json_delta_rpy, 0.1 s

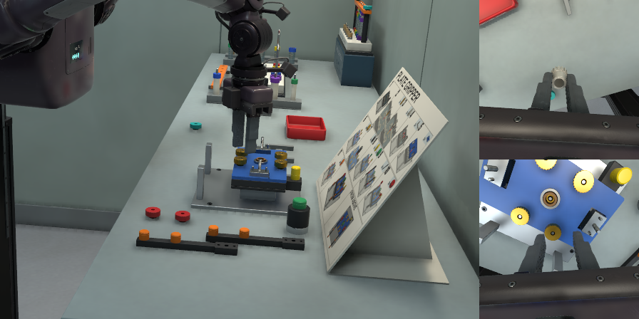R 496 -82 113, 1 -1 -100, 63 -77 1, 36. L 441 305 183, 0 0 -100, -35 -94 0, 17. Base. Camera 653 -1411 525, -12 94 -32, 99 14 6

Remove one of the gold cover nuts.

{"right": {"position": {"x": -1.9, "y": 2.0, "z": -9.3}, "rotation": {"roll": 0.0, "pitch": 0.0, "yaw": -6.9}}, "left": {"grip": 0.00}}
